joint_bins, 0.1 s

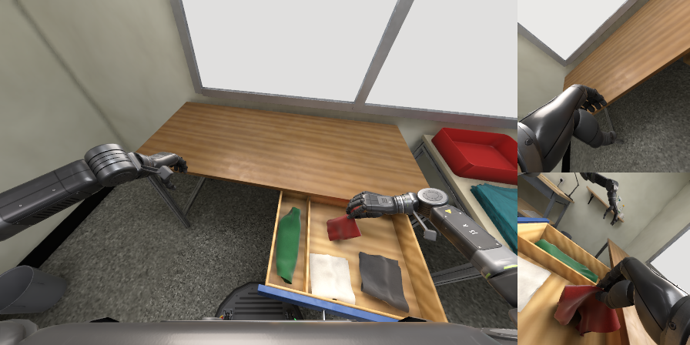R joints 7 59 -16 80 -53 73 84, 368 -340 865, 10 44 -89, 20 87 45, 0, tips 15 36 125, 22 50 125, 3 49 127, -12 47 122, -28 49 109. L joints 50 71 -56 124 50 -61 44, 440 271 993, 8 -2 -100, -97 21 -8, 56, tips 15 -11 125, 21 -82 125, 4 -83 126, -13 -83 121, -27 -85 109. Torso joints 357. Base. Head 0 49. Camera 72 -1 1446, 66 0 -75, 0 -100 0

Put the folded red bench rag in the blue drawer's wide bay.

127 128 128 125 128 129 125 1 128 128 128 128 128 128 128 128 128 128 128 128 128 128 128 128 128 128 128 128 128 128 149 128 128 128 128 128 128 128 128 128 128 128 128 128 128 128 128 128 128 128 128 128
